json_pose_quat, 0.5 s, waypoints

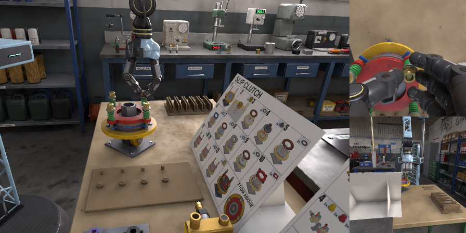R 658 201 1031, -1 0 -100, 95 31 -1, 14, tips 0 -17 176, 30 11 176, 0 20 179, -30 11 176. Base. Camera 990 -571 1308, -24 88 -41, 96 28 4
{"arm": {"position": [0.658, 0.201, 1.031], "rotation": [0.003, -0.589, -0.808, 0.003], "gripper": 0.014, "thumb": [0.000, -0.017, 0.176], "index": [0.030, 0.011, 0.176], "middle": [0.000, 0.020, 0.179], "ring": [-0.030, 0.011, 0.176]}, "base": [0.000, 0.000, 0.000]}

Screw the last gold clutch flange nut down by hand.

{"arm": {"position": [0.657, 0.202, 1.030], "rotation": [-0.002, -0.912, -0.410, 0.004], "gripper": 0.000, "thumb": [0.000, -0.007, 0.171], "index": [0.030, 0.010, 0.176], "middle": [0.000, 0.009, 0.175], "ring": [-0.030, 0.010, 0.176]}, "base": [0.000, 0.000, -0.001]}
